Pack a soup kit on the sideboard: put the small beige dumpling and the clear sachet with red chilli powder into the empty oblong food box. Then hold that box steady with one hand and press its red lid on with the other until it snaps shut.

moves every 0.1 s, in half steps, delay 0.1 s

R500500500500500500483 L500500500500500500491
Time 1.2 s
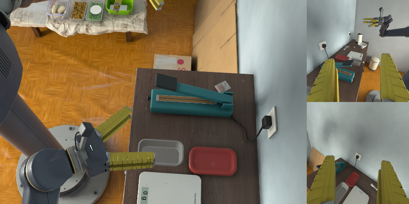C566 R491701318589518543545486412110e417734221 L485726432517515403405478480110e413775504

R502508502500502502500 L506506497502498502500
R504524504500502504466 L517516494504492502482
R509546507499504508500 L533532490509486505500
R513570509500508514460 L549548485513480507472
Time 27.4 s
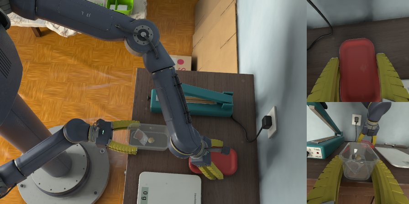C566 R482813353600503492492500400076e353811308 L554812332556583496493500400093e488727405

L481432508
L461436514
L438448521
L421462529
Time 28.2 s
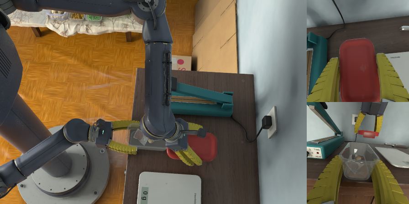C566 R482813353600503492492500400076e353811307 L529791340557582496493499400093e493705422

L405512533e502492516
L405520533500500502500e501500510
L409522532
L419520529502500502500e500500496
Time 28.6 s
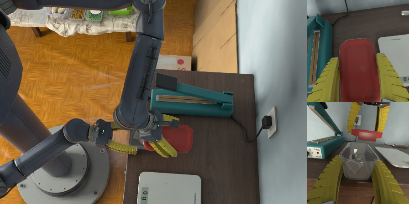C566 R482813353600503492492500400076e353811308 L508793348556583495493499400093e493705425

L438516523e500488484
L459510515e500480480
L481506506e500486486
Le499494494
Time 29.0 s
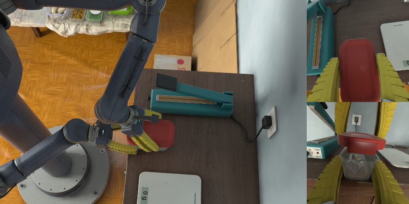C566 R482813353600503492492500400076e353811308 L496796352556583496492500400093e493702421

hold
hold
L500508502496502502500
L500518504492502505500e501512524
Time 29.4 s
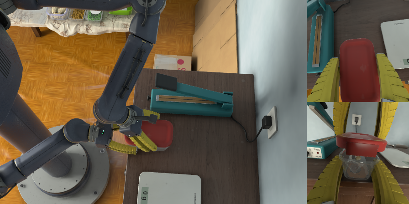C566 R482813353600503492492500400076e353811308 L496796352556583496492500400093e493703422

L500522504492502505500e500508514
L500522500e500504500
L500518500e499504494
L500512500e499502492
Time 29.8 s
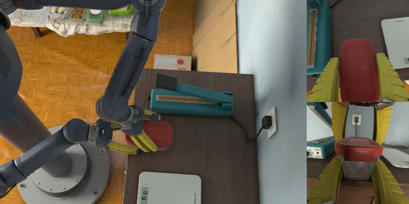C566 R482813353600503492492500400076e353811308 L496801352553584492491496400093e493704423

L499506494502500500500e498498484
L497504490506500499500
L493502491506500499500
L490502497504500498500
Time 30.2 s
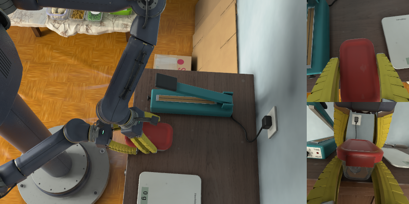C566 R482813353600503491491500400076e353811308 L496802351554584494491499400093e493704419

L492504499e498496482
L494506499500500498500e498492482
L498508500e499494488
L500512502e499500494
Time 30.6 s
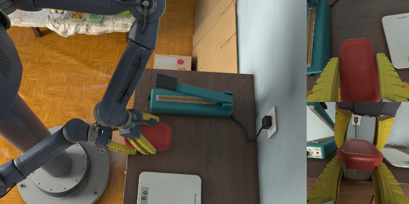C566 R481813353600503491491500400076e352811308 L495803351555583495491500400093e493703416

L502516502e499502494
L502518502e499504490
hold
L500516502
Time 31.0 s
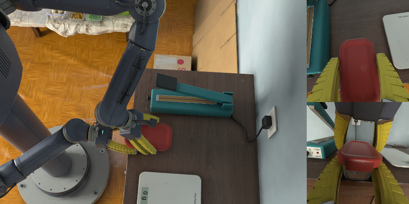C566 R482813353600503491491500400076e352811308 L496805351555583495491500400094e493702415

L500514502500500498500
hold
hold
L500510502500500500511
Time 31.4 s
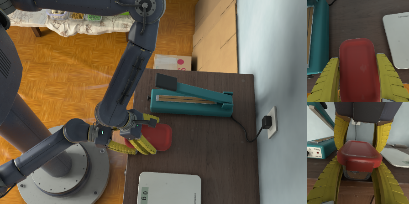C566 R482813353600503491491500400076e352811308 L496805351555583495491500400093e493702415

R504500502500498500525 L500508500
hold
R502500500
hold
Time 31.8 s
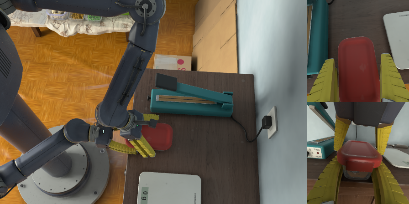C566 R482813353600503492492500400076e353811307 L496806351555583495491500400110e493702415

hold
hold
hold
hold
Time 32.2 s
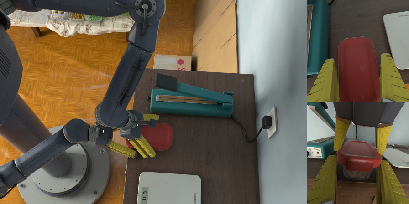C566 R482813353600503492492500400103e353811307 L496806351555583495491500400110e493703415

R498500500 L500498500
R490500501 L500490500
R480500502 L498478500
R466498504 L494460501
R452496503 L492442501
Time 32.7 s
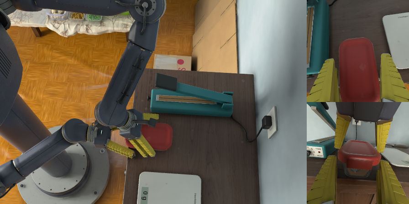C566 R479813353600503492492500400103e349811307 L495803352555583495491500400110e493699416

R438488503 L486426502e496434502
R430480506 L478416502
R426472508 L474412503
R430468506 L472416503
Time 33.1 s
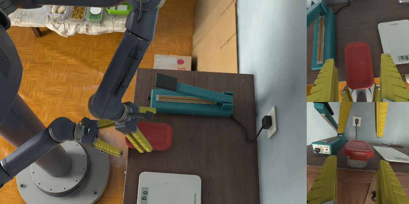C566 R467811354600504492492500400103e340810306 L492788352555583494491499400110e492688416

R448472504 L478436502
R464480504e480494486 L486456502
R482490502e496498486 L494480503
R496496498e501500494 L498494498
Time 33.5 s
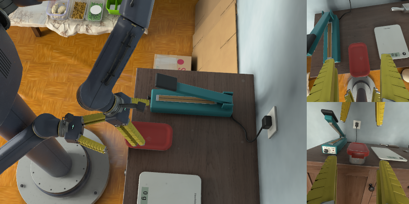C566 R455805355600504492492500400103e330807303 L487773352555583495491499400110e490676418

Re502500500
hold
hold
hold
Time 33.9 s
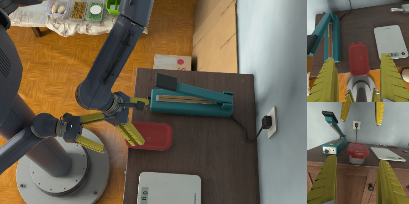C566 R455804355600503492492500400103e330807303 L487773352555583495491500400110e490676418

hold
hold
hold
hold
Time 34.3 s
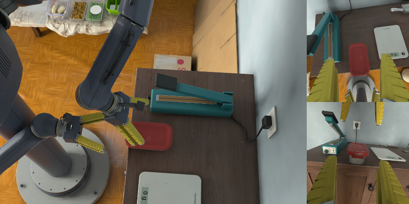C566 R455804355600503492492500400103e330807303 L487773352555583495491500400110e490676418

hold
hold
hold
hold
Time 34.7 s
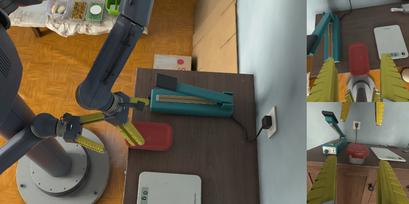C566 R455804355600503492492500400103e330807303 L487773352555583495491500400110e490676418

done
